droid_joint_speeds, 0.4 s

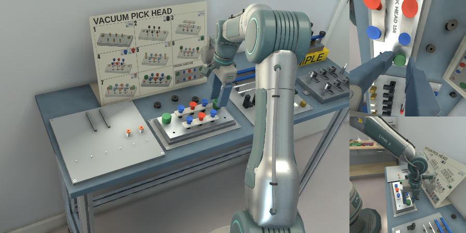R joints 27 35 89 -1 56 73, 564 -278 49, -1 -2 -100, 99 -16 -1, 34. Torso joints 104. Camera -151 403 824, 60 -44 -67, -51 -86 11

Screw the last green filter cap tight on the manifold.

[-0.04, -0.08, 0.10, 0.01, -0.04, -1.87, 0.62, 0.000]
